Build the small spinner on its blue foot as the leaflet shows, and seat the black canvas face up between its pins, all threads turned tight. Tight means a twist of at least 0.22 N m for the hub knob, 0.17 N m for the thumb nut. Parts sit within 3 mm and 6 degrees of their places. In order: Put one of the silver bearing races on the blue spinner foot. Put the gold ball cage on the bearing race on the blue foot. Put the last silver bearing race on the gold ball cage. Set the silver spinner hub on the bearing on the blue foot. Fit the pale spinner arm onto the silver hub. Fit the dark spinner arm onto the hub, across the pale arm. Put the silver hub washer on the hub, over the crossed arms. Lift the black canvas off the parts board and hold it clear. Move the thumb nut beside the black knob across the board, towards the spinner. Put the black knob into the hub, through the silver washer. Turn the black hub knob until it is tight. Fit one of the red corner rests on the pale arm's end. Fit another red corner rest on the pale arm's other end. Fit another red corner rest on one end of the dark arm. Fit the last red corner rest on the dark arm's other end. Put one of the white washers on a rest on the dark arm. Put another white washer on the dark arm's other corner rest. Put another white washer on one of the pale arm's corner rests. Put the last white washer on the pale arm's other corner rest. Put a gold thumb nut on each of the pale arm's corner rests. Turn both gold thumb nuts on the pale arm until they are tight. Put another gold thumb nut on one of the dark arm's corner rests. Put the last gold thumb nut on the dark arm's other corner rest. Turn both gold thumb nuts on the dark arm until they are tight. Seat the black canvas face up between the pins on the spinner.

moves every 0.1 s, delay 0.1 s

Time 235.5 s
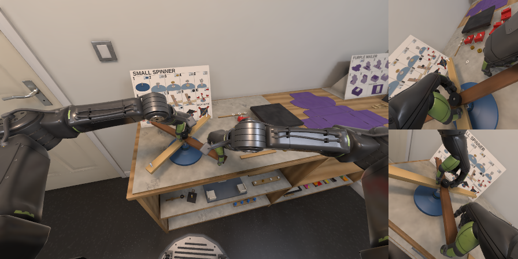C544 R519605325500600500467500594050t515503625i515591626m506544574r490540566l479539560e604558292 L488598346500600501454501411041t515481624i523425625m506425625r490459566l478461560e402554303 E503544

hold
Lt499501500
L500498499499500500500t500496500i500504500m500505500
hold
L500498499500501500500t501496500i500504500m500505500
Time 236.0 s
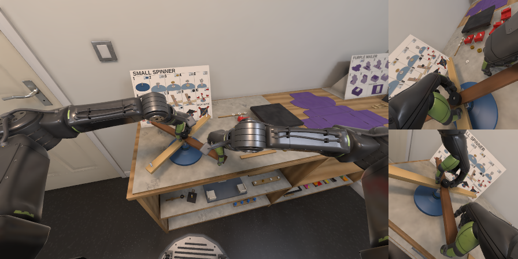C544 R519605325500600500467500594050t515503625i515591626m506544574r490540566l479539560e604558292 L487598346500600500454500411038t515480624i523427625m506428625r490459566l478461560e402554303 E503544

Lt500497500i500504500m500505500
L500499499500501499500t500497500i500504500m500505500
L500499499500504499500t500497500i500504500m500500499
L500499499500508500500t500497500i500498500m500499499
L500499498500514500500i500501500m500503499
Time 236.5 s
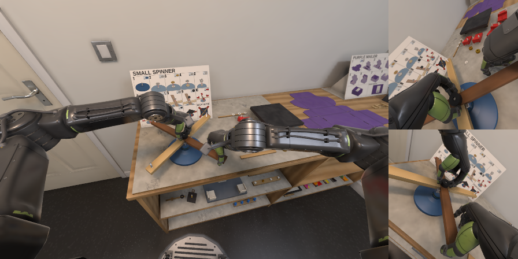C544 R519605325500600500467500594050t515503625i515591626m506544574r490540566l479539560e604558292 L487598346501600500449500414029t515476624i524431625m506432625r490459566l478461560e401554303 E503544

L499499499501520500500t501490498i499506499m500507499r500500497l500500497
L499499500501525500500i500506499l501500497
L500499499500528500500t499490498r500500497
Rt499500500 L500499499500529500500t497488497i500506499m500507498r500500497l501499497
L500499499500529500500t496486496i499507498m500507497
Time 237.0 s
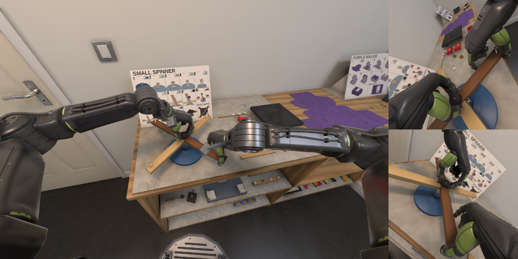C544 R519605325500600500467500594050t516502625i515591626m506544574r490540566l479539560e604558292 L487598346500600500418500443026t519474624i524432625m506434625r490460563l479461557e399556301 E503544

L500499499500529500500t496484495i499508498m500509497r500500497
L500499499500528500500t495482494i499510497m500510496r500500497l500500498
L500499498501522500500t495480493i499511497m500510496l500500498e508504505
L500499498501515500500t493480493r500499497l500500498
Rt498501499 L500499498500511500500l500499498
